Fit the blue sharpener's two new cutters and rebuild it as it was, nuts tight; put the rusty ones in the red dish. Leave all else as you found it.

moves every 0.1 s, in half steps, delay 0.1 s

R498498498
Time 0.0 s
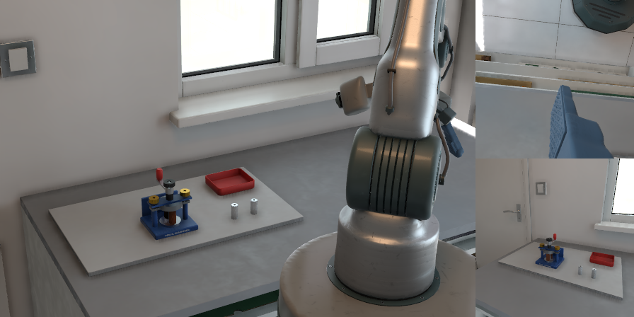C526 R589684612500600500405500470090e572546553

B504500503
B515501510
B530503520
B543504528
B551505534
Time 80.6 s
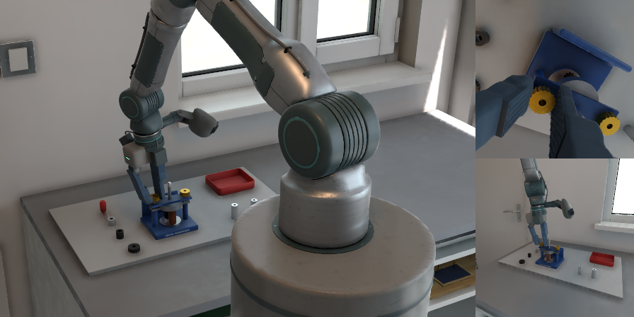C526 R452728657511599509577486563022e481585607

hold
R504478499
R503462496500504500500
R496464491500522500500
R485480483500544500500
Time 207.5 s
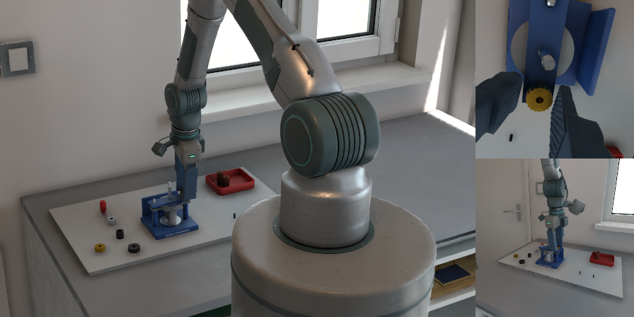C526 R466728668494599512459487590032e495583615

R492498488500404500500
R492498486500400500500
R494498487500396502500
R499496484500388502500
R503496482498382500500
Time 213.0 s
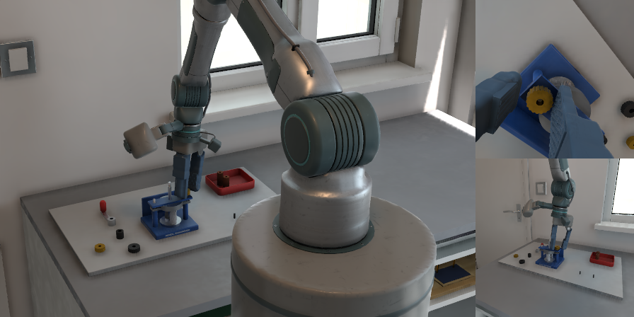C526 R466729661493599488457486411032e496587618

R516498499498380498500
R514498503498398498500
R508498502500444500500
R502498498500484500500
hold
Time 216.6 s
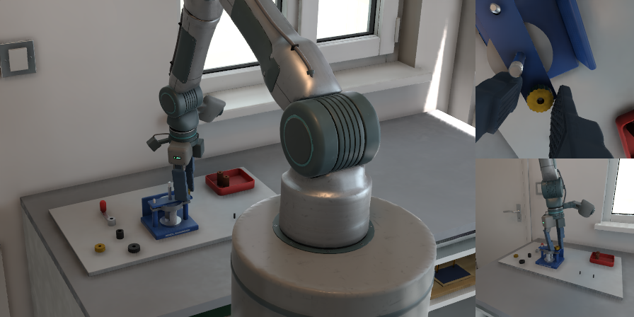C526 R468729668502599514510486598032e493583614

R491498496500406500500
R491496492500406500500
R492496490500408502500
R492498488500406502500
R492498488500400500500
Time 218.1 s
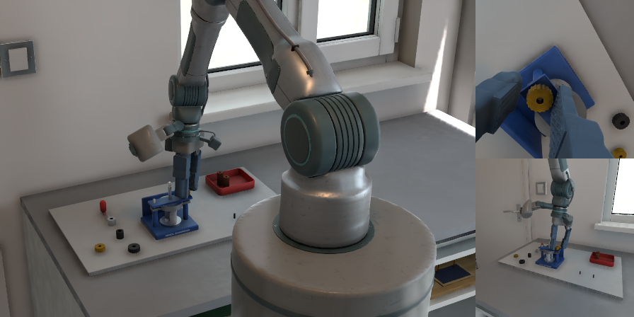C526 R466729661496599487471486405032e495587618

R513498505498388498481
R509498504500430498500
R502498500500482498500
R496498499500546500500
R491498496500596500500
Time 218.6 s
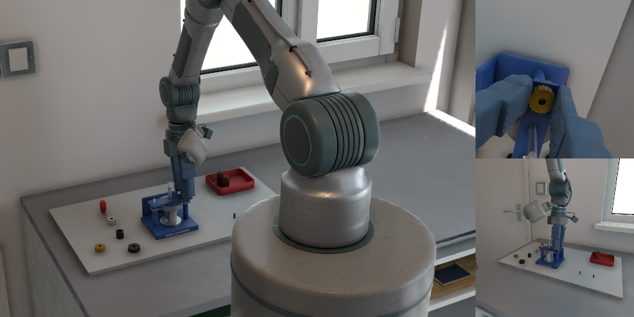C526 R469729661507599487543486411022e493588618

R488498498502618500500
R487498502502622500500
R489498504502620502500
R491498506502620502500
R492498509500620500500
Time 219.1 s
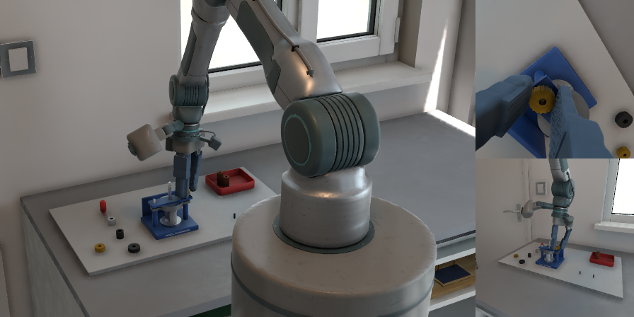C526 R466729661493599488448486416022e496587618

R494498511500620500500
R498498512502620500500
R500498512502618500500
R504498511502612500500
R506498511502606500500
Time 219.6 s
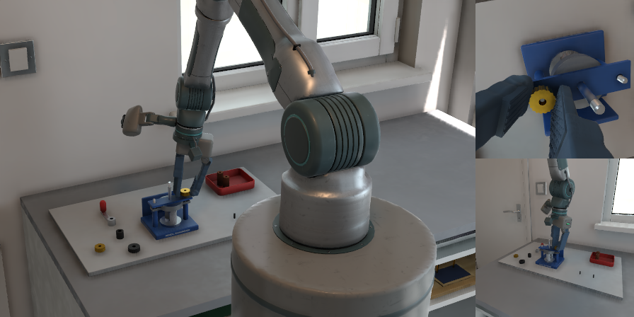C526 R464729664486599500401486508022e497584617

R506498509502600500500
R509498508502596500500
R509498506500594500500
R511498504500592500500
R512498502500592500500
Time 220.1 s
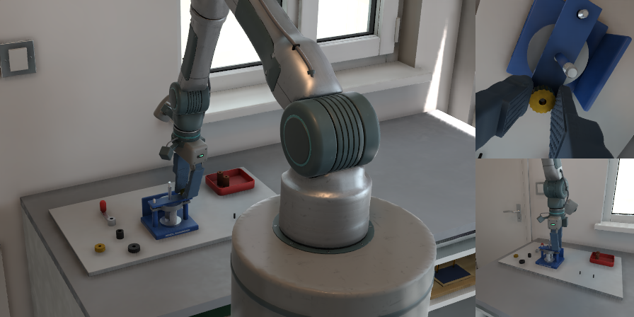C526 R466729667492599511447486584022e495583615

R512498500500594500500
R513498498500598500500
R511498498500592500500
R507498497500556500500
R502498498500520500500
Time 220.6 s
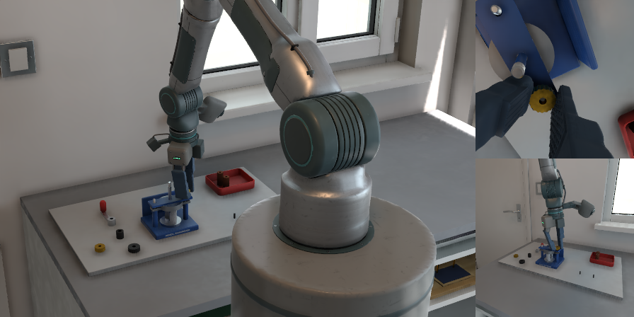C526 R469729667504599514528486595022e492583614

hold
hold
R502498500500500500510
R502498502500494500500
R497498504500460500500
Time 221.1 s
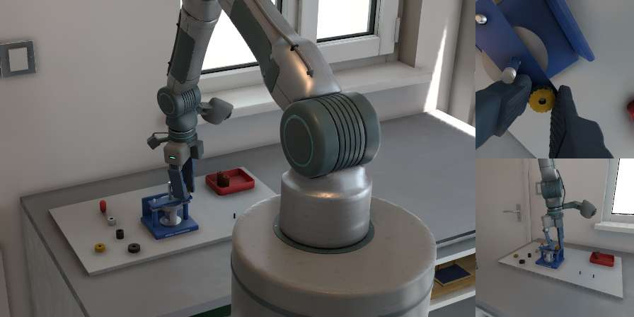C526 R469729667505599513536486592031e492584614

R491496502500422500500
R490496500500406500500
R488496498500406502500
R489498494500406502500
R491498492502406500500
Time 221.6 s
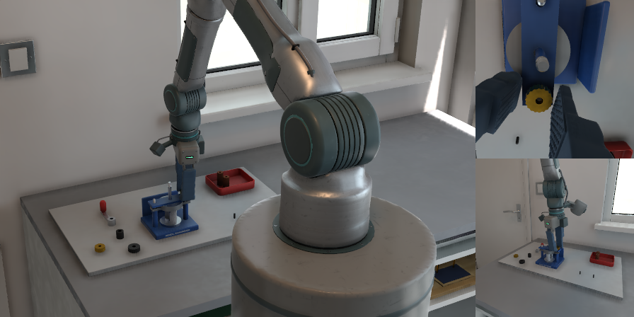C526 R466729668495599513467486593032e494583615

R492498490502406500500
R492496488500406500500
R494498487498402500500
R496498487498396502500
R499498485500388502500
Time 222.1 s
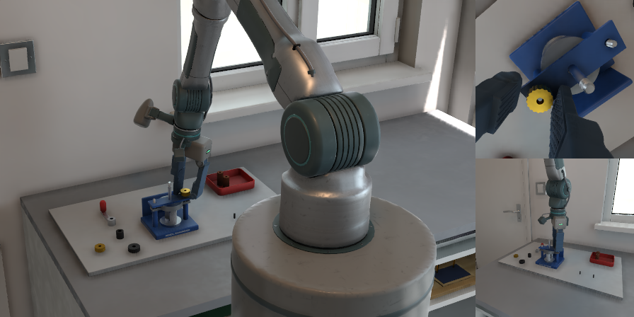C526 R464729665487599505407487533032e496583616

R501498482500382500500
R504498480500378500500
R507498483498378500500
R511498486498380500500
R512496488498380500500
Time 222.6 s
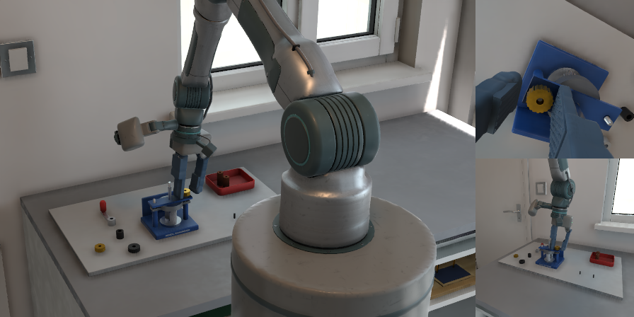C526 R465729662490599491427486433032e497586618

R516496491500380500500
R517498495500382500500
R516498499500382498500
R513498505500392498481
R507498503498434498500
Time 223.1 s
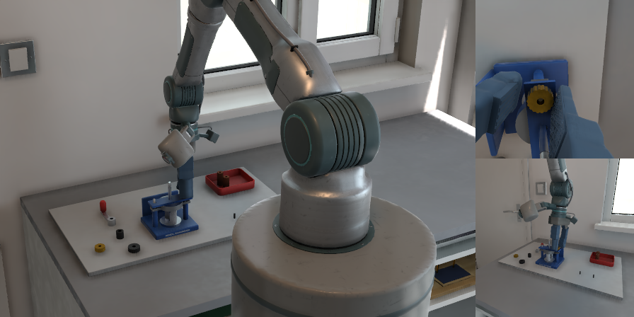C526 R469729661503599487527486405032e494588618

R502498500498488498500
R494498497500552500500
R491498496502598500500
R488498498502618500500
R487498502500620500500
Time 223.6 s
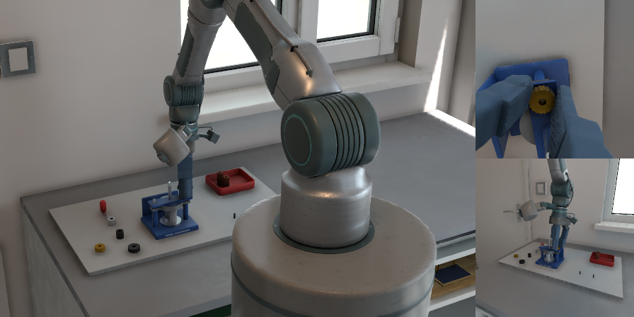C526 R468729661500599486498486401022e494588618

R489498504502620500500
R491498506502620500500
R492498509502620502500
R494498511502620502500
R498498512502620500500
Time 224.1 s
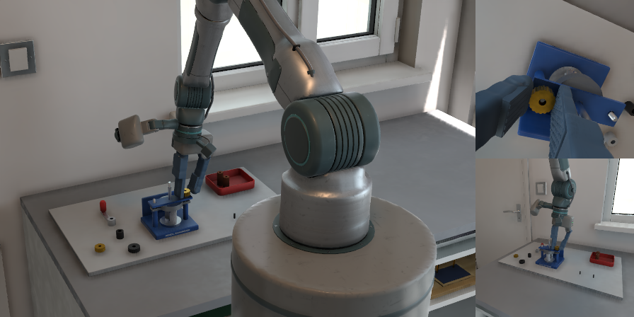C526 R465729663487599493411486457022e497586618

R500498512500618500500
R504498513500612500500
R506498511502606500500
R508498510502600500500
R509498508502594500500
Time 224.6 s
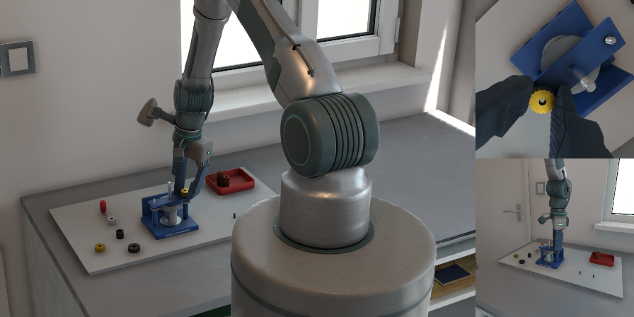C526 R465729666488599507418486555022e496583616

R509498506502592500500
R511498504502592500500
R512498502500592500500
R512498500500596502500
R513498498500598500500
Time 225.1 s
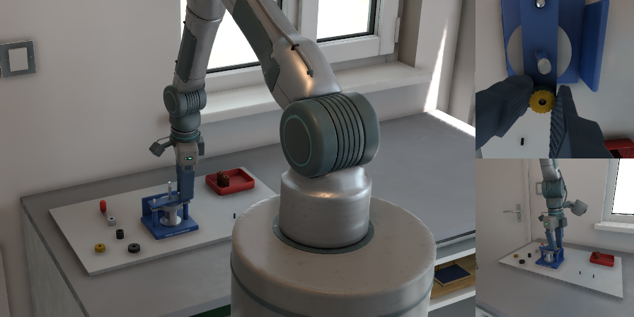C526 R467729667498599514487486598022e494583614

R513498498500588500500
R509498498500552500500
hold
hold
R502498498500500500510
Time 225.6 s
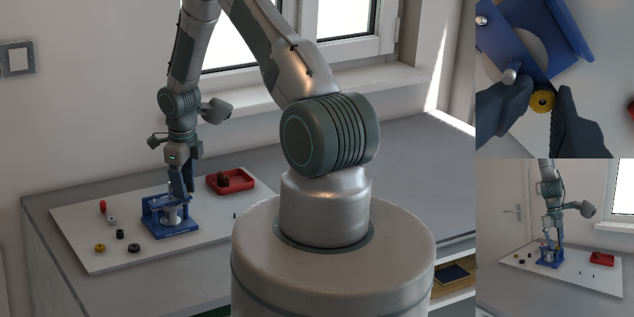C526 R469729667505599513536486592022e492584614

hold
hold
hold
R500496498
R500480498
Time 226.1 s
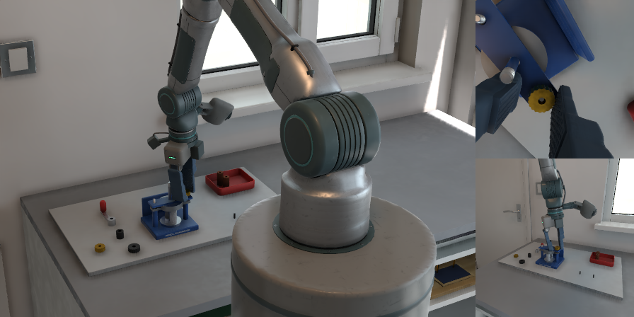C526 R469729667505599513537486592032e492584614

R502460500
R504438501
R502426500
R499440496500496500500
R495470493500490500500
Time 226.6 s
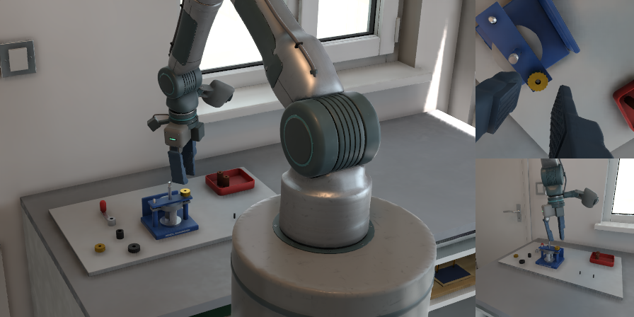C526 R469716668505599514536486592032e495576610

R477492481500464500500
R455498469500432500500
R440498454500406498500
R433496446500394500500
R431496446500390500500
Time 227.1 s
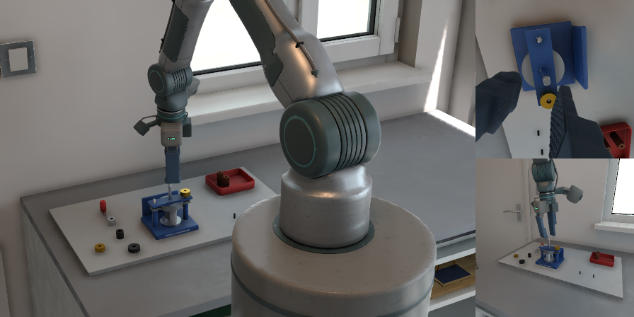C526 R459714660498599514482486597032e492572605

R433498446500388500500
R431500446500388502500
R431498444498388502500
R431502444498388502500
R431506444498388502500
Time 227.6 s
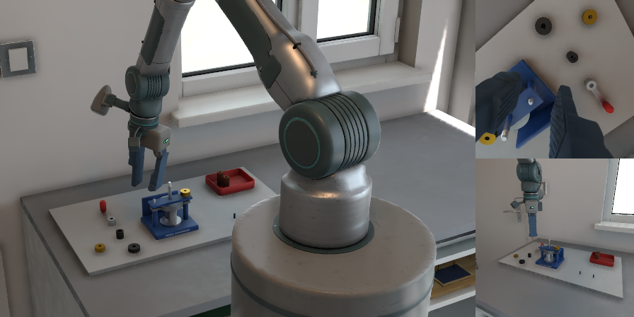C526 R440714646488599505407487535032e485571600

R431532444498388502500
R433564444498388502500
R437594447498392502500
R442606452498400502500
R460592464500428502500
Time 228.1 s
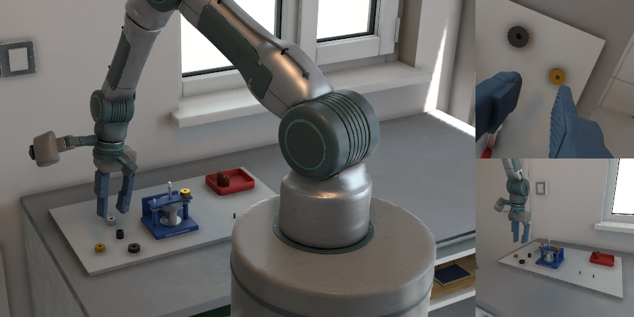C526 R422730632490599491421487440032e472584599

R481568480500464502500
R497536493500488502500
R502514498
hold
hold
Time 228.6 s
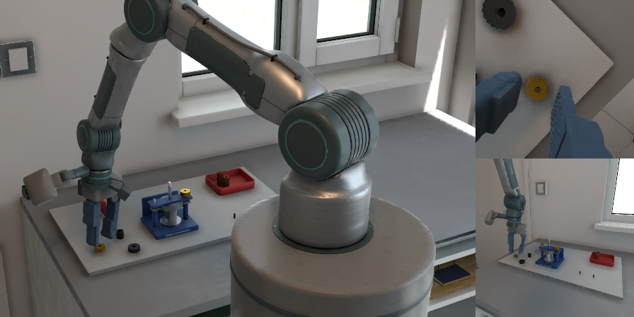C526 R418743628492599489439486422032e464599600

R502518500500500500500
R504536501
R506532501
R505512505
hold
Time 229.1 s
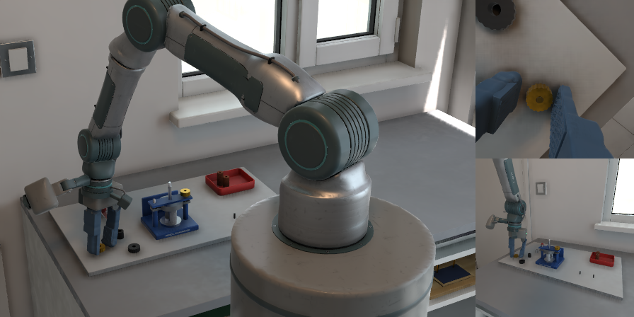C526 R418749628492599488439486422032e463603601

hold
hold
R502498498500500500481
hold
hold
hold
